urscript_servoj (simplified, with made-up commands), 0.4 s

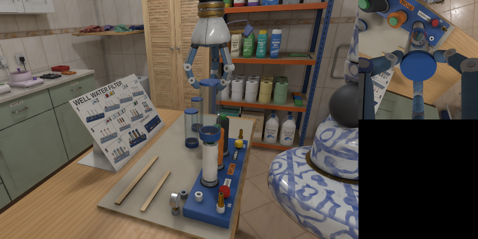R joints -19 -2 -5 104 0 79 -77, 397 78 1158, 0 0 -100, -1 100 0, 50, tips 0 -33 146, 29 17 146, -29 16 146. Torso joints 541. Base. Camera 259 619 1308, 35 -84 -41, -93 -37 -4
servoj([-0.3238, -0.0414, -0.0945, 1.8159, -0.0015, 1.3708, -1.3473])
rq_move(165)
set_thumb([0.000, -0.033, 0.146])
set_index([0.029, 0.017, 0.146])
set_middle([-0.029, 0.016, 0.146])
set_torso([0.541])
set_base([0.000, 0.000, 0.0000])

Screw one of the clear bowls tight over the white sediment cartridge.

servoj([-0.3179, -0.0208, -0.0955, 1.9497, 0.0075, 1.2162, -1.3570])
rq_move(191)
set_thumb([0.000, -0.016, 0.140])
set_index([0.007, 0.004, 0.137])
set_middle([-0.008, 0.005, 0.138])
